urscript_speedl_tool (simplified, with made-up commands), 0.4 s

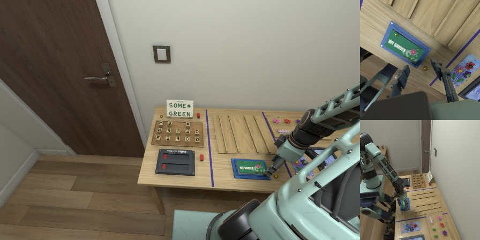R 399 609 287, -1 100 0, 70 1 72, 70. Base. Camera 681, 0 74 67, 100 0 0

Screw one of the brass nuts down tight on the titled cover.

speedl(in_tool([-0.084, 0.023, 0.031, 0.00, -0.01, -0.98]), a=5)
rq_move(199)
set_base([0.000, 0.000, 0.000])
